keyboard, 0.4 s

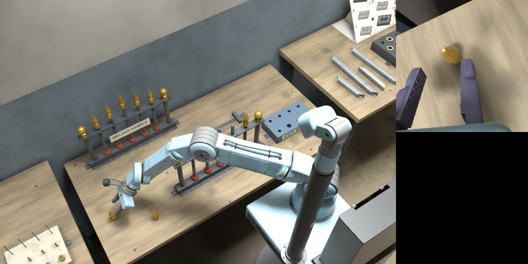R -420 1465 795, -67 71 -23, -32 0 95, 42. Base. Camera 1562, -4 79 61, 100 6 0

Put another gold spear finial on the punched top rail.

> a2 f5 s1 e1
